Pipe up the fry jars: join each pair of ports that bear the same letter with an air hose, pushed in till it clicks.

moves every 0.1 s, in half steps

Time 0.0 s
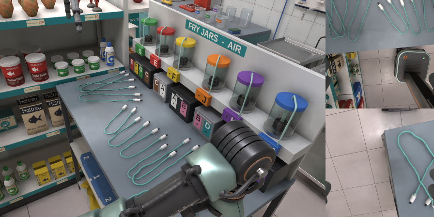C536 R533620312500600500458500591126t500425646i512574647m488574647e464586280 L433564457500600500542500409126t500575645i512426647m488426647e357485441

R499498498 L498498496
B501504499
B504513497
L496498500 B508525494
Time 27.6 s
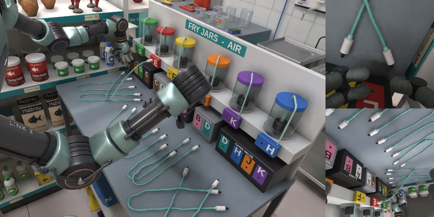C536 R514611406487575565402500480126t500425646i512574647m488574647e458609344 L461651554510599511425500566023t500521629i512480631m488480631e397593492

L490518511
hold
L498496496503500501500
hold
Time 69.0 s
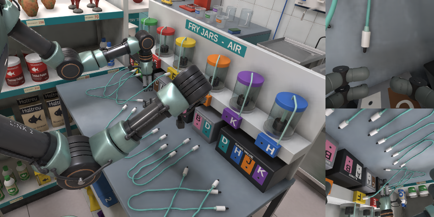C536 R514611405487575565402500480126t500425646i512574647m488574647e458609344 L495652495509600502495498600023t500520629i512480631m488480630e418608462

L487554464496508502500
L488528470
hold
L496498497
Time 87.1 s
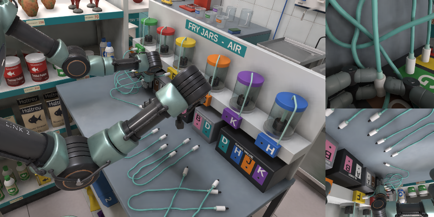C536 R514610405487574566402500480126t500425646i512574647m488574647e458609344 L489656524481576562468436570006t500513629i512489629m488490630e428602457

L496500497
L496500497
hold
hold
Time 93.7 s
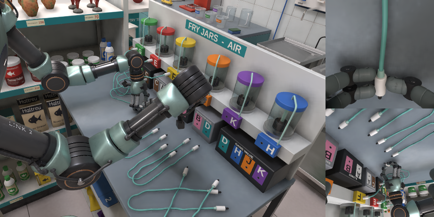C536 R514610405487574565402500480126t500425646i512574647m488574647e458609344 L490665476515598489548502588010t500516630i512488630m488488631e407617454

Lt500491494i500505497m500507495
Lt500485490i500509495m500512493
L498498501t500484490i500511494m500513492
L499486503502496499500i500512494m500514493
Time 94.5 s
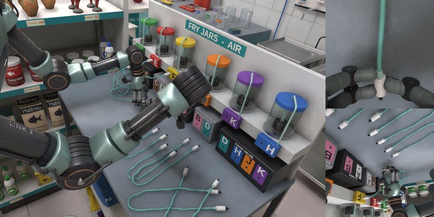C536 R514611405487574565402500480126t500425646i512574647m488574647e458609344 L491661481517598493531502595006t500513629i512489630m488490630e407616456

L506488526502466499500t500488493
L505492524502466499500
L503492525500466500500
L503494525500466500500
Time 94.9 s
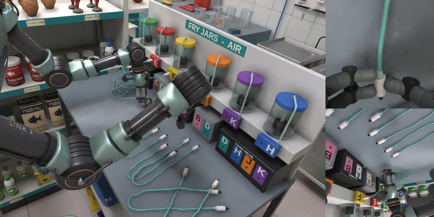C536 R514611405487574565402500480126t500425646i512574647m488574647e458609344 L492659487518598498506501600006t500513629i512489630m488490631e408615458

L506494526502466499500
L506492526502466499500
L505492524502466499500
L505494524502466499500
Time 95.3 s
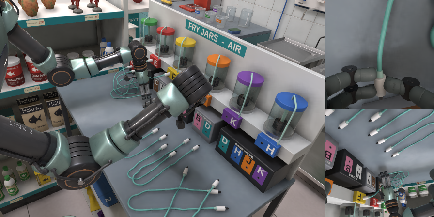C536 R514611405487574565402500480126t500425646i512574647m488574647e458609344 L494658493518598503480500598006t500513629i512489630m488490631e410613460

L506494526500466500500
L507492528500466500500
L509492529502468499500
L514494524502476499500
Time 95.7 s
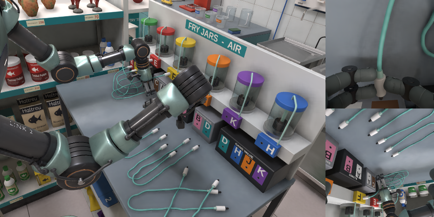C536 R514611405487574565402500480126t500425646i512574647m488574647e458609344 L496657499517598508457500590006t500513629i512489630m488490631e413611462

L515494517500484500500
L509496509500492500500
hold
hold
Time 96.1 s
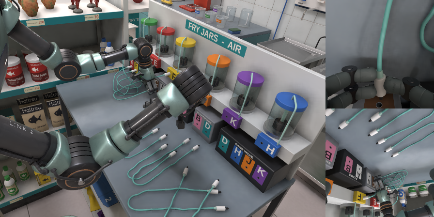C536 R514611405487574565402500480126t500425646i512574647m488574647e458609344 L498657501517598509452500588006t500513629i512489630m488490631e416608463

hold
L501492497499502503500
L505490497497502504500
L507492501499502503500
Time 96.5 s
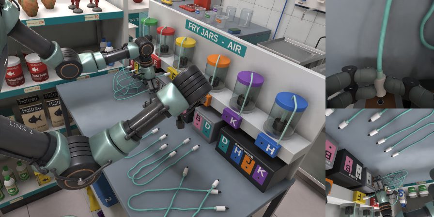C536 R514611405487574565402500480126t500425646i512574647m488574647e458609344 L498656501515599508453500588006t500513629i512489630m488490631e417607463

L505496502
L506496504
L509496505
L510496506
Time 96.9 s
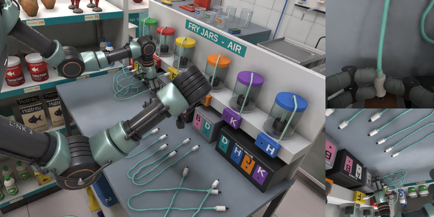C536 R514610405487574565402500480126t500425646i512574647m488574647e458609344 L500656502515599508454500589006t500513629i512489630m488490631e419606463

L513494509t500486491i500511494m500513493
L517492512t500485490i500512493m500514492
L519492511t500483489i500514493m500516491
L522492514
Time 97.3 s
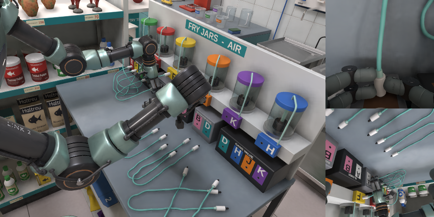C536 R514610405487574566402500480126t500425646i512574647m488574647e458609344 L501656503514599508454500589006t500512629i512489630m488490631e422603464

L526490517
L523490516t500483488
hold
hold
hold
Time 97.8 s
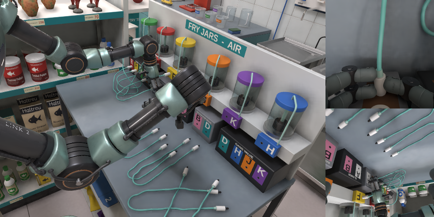C536 R514610405487574566402500480126t500425646i512574647m488574647e458609344 L502656504514599508454500589006t500512629i512489630m488490631e423602464

L508496507
L499500503
L496500500
L496500500
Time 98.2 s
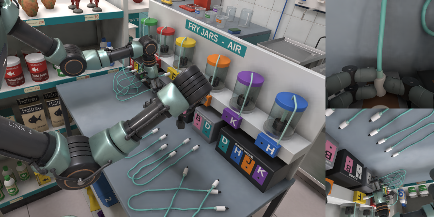C536 R515611405487574565402500480126t500425646i512574647m488574647e459609344 L502656504516598509454500589006t500512629i512489630m488490631e421604464

hold
L497500499
hold
hold
Lt500485490i500512493m500514492
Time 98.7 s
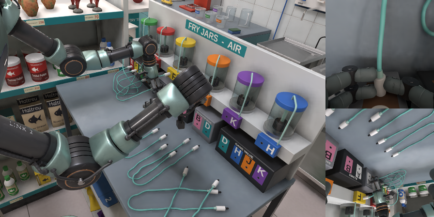C536 R514611405487574565402500480126t500425646i512574647m488574647e458609344 L502656504515598508454500589006t500513629i512489630m488490631e421604464

Lt500494495i500504497m500505496
Lt500504499i500495500m500495499
Lt500508500i500491500m500491499
Lt500508501i500491501m500490500
Lt500507501i500494501m500494501
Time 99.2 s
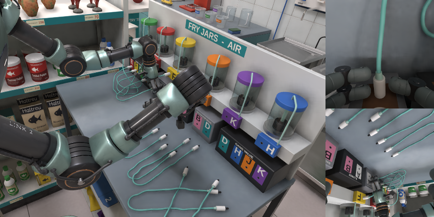C536 R514611405487574565402500480126t500425646i512574647m488574647e458609344 L502656504515598508454500589022t500520629i512481630m488481630e421604464

Lt500505501i500498501
hold
L494488496
L489472490t500500499i500501500m500501500
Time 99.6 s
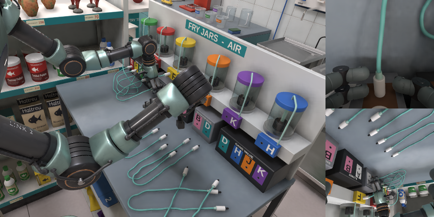C536 R514611405487574565402500480126t500425646i512574647m488574647e458609344 L501655503515598508454500589026t500524630i512480631m488480631e420605464

L475466472t500499500
L456474446t500498500
L449484436t500498500
L457492447t500498500
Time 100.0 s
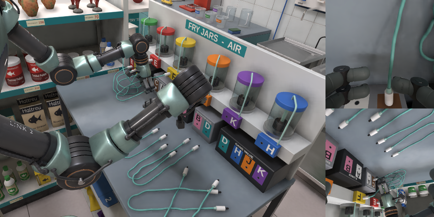C536 R514610405487574565402500480126t500425646i512574647m488574647e458609344 L492650493516598509454500589024t500522630i512481631m488481631e412612460

L474498468
hold
hold
L500498500
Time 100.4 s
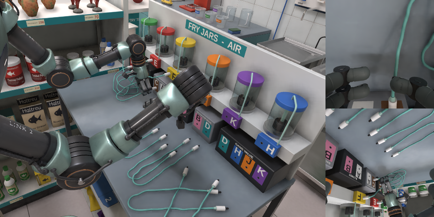C536 R514611405487574565402500480126t500425646i512574647m488574647e458609344 L490651490515599508454500589023t500521630i512481631m488481631e410614458

hold
B500500495
B499499481
B499498463
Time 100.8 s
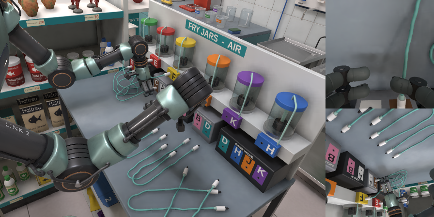C536 R515611401489575566401500484126t500425646i512574647m488574647e458609343 L494651486515599507457500590023t500521630i512481631m488481631e412614457

B498498450
L499496494 B498498446
B498498453
B499499469
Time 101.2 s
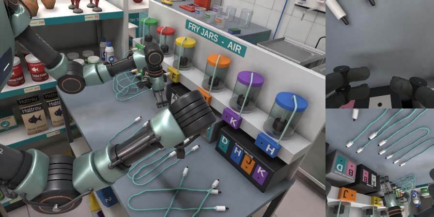C536 R518611378499574567400500498126t500425646i512574647m488574647e452609330 L510650466516599506471499596023t500521630i512481631m488481631e424614450

B500500486
hold
hold
hold
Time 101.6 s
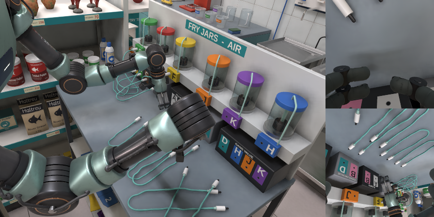C536 R518611377500575567400500500126t500425646i512574647m488574647e451609328 L511651465516599505472500596023t500521630i512481631m488481631e426614449

hold
L496496495
L488498493500492500500
L479500488500484500500
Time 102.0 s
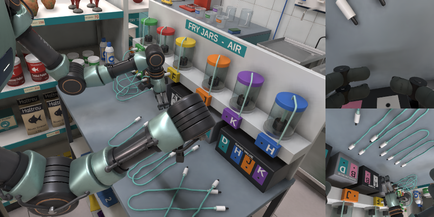C536 R518611377500574567400500499126t500425646i512574647m488574647e451609328 L510651464516599506468500595023t500521630i512481631m488481631e425615449

L468500480502476499500
L459500475501470497500
L460502477501468497500
L459510480500466500500
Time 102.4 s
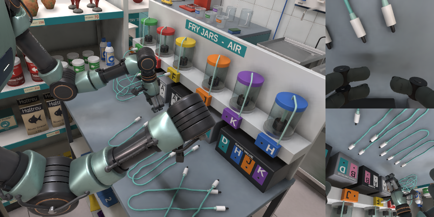C536 R518611377500574567400500499126t500425646i512574647m488574647e451609328 L502651460516598510448500585023t500521630i512481631m488481631e419619444

L460516486500464500500
L463520491500466500500
L463524496502466499500
L463524498501468497500
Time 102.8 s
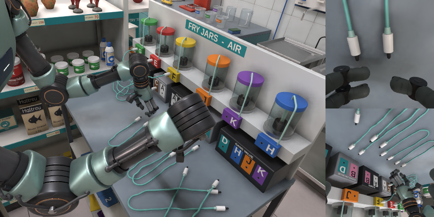C536 R518611377500574567400500499126t500425646i512574647m488574647e451609328 L494657459513598514427500569023t500521630i512481631m488481631e411622440

L471520499499474498500
L478514500500482500500
L488506499500490500500
hold
